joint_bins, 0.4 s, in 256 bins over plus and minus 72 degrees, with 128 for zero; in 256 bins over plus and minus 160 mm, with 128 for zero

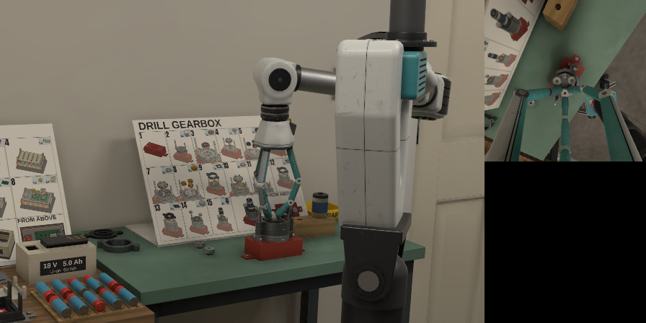R joints -44 75 46 131 -100 98 70, 280 -395 98, 0 -5 -100, -76 65 -3, 13, tips 0 -13 200, 11 6 199, -12 7 199. Torso joints 386. Base. Camera -153 1188 500, 30 -94 -18, -95 -31 4

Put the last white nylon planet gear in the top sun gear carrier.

128 128 129 128 128 129 128 26 128 123 129 134 131 130 123 131 129 128 128 128 128
